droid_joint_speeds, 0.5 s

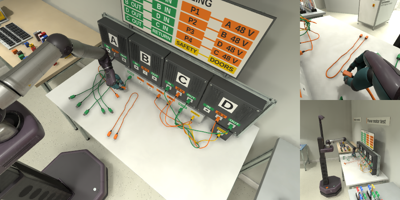R joints -7 85 7 49 132 -82 14, 622 -62 863, 30 -50 -81, -86 -52 0, 4, tips 16 34 124, 16 60 125, 6 45 63, -10 42 56, -22 42 51. Torso joints 825. Base. Camera 145 -603 1760, 47 32 -83, 60 -80 3

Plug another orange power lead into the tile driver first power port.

[-0.05, -0.24, -0.17, 0.59, -0.44, 0.58, 0.03, 1.00, 0.000, 0.000, 0.000, 0.000, 0.000, 0.000, 0.000, 0.000, 0.000, 0.000, 0.000, 0.000, 0.000, 0.000, 0.000, 0.001, 0.000, 0.000, 0.000]
